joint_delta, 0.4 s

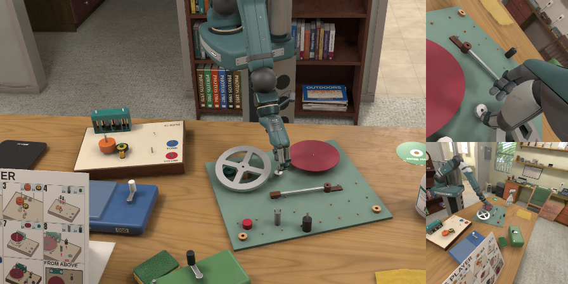R joints -80 46 103 -6 0, 149 591 60, 0 0 -100, 18 98 0, 31, tips 15 24 124, 23 70 125, 6 70 125. Torso joints 624. Base. Camera 680 1598 924, -26 -78 -57, -93 36 -6

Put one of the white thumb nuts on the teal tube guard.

R501521496483499501t500500500m500500500 B500500500
